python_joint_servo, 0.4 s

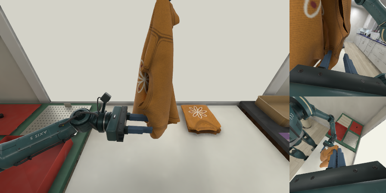R joints 119 20 -70 48 -44 103 -80, 480 -53 1385, -15 71 -69, 74 54 40, 2. L joints 48 46 -62 112 -43 35 -74, 401 -12 1050, -1 -100 -7, -100 1 0, 38. Torso joints 412. Base. Head 0 35. Camera 117 0 1357, 82 0 -57, 0 -100 0
right.servo_j([2.073, 0.340, -1.229, 0.836, -0.761, 1.795, -1.401])
right.gripper.move(0.002)
left.servo_j([0.844, 0.796, -1.084, 1.948, -0.754, 0.607, -1.286])
left.gripper.move(0.038)
torso.move(0.412)
base.move(0.000, 0.000, 0.000)
head.move(-0.001, 0.611)

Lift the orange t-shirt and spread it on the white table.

right.gripper.move(0.000)
